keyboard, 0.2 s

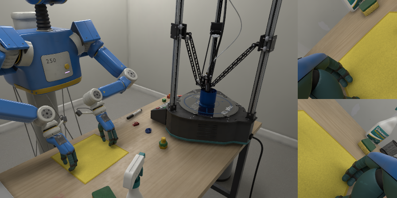R -319 626 723, 0 100 0, 78 0 -62, 33, tips 15 23 124, 21 71 125, 4 71 126. L -188 625 887, 0 100 1, -78 0 63, 33, tips 15 -23 124, 21 -71 125, 4 -71 126. Base. Camera 644, 1 41 91, 100 -2 0

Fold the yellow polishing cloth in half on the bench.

R> f4 L> f5 w1
